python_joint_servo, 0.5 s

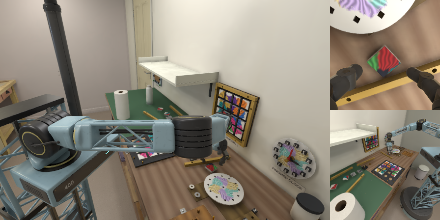R joints -8 81 69 85 -75 70 -107, 585 539 1031, -5 -1 -100, -97 -24 5, 78, tips 0 -52 176, 30 124 157, 0 49 178, -30 124 157. Torso joints 756. Base. Camera 643 -313 1734, -36 83 -42, 91 40 1
arm.servo_j([-0.134, 1.414, 1.196, 1.476, -1.310, 1.225, -1.865])
arm.gripper.move(0.078)
arm.move_thumb(0.000, -0.052, 0.176)
arm.move_index(0.030, 0.124, 0.157)
arm.move_middle(0.000, 0.049, 0.178)
arm.move_ring(-0.030, 0.124, 0.157)
torso.move(0.756)
base.move(0.000, 0.000, 0.000)

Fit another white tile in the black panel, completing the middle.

arm.servo_j([-0.143, 1.441, 1.161, 1.467, -1.328, 1.189, -1.864])
arm.gripper.move(0.085)
arm.move_thumb(0.000, -0.055, 0.176)
arm.move_middle(0.000, 0.053, 0.178)
arm.move_ring(-0.030, 0.125, 0.158)
